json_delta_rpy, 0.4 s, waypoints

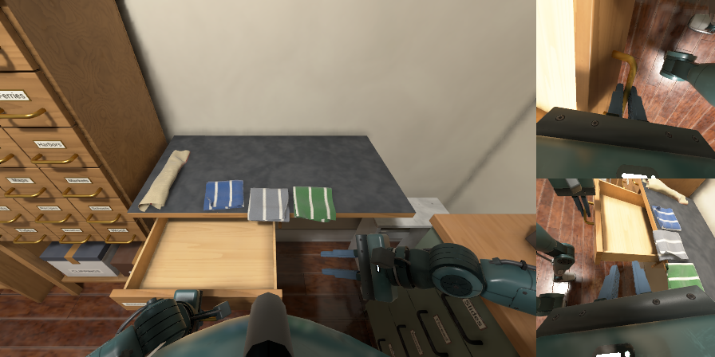R 338 -129 934, 34 74 -57, 85 1 52, 24. L 275 168 781, 31 0 -95, -95 -1 -31, 10. Base. Head 0 42. Camera 114 0 1380, 74 0 -67, 0 -100 0

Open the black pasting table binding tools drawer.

{"right": {"position": {"x": -0.7, "y": -0.1, "z": 0.4}, "rotation": {"roll": 0.0, "pitch": -0.1, "yaw": 0.0}}, "left": {"position": {"x": -10.1, "y": 0.9, "z": 1.1}, "rotation": {"roll": 0.5, "pitch": 1.4, "yaw": -0.5}, "grip": 0.00}, "base": {"forward": -0.1, "left": 0.0, "turn_left": 0.0}}
